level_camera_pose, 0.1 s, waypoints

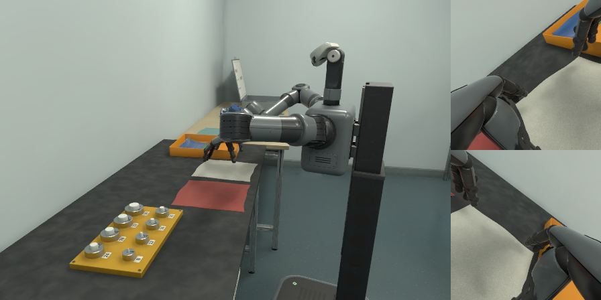R 25 444 1558, -5 100 -6, -99 -4 16, 96, tips 16 -12 121, 29 106 123, 6 107 124, -18 107 121. L -13 443 1388, -1 100 8, 96 3 -29, 96, tips 16 12 122, 29 -104 124, 6 -107 125, -18 -107 121. Base. Camera 523, 0 28 96, 100 -2 0
R506611639495600494401496516096t500500500i500500500m500500500r500500500 L497611597499600508596503471096t500500500i500500500m500500500r500500500 B500500500

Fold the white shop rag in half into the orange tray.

R506619639i499499500m500501500 L497618597499600508596503471095t500500501i501498500 B499500500
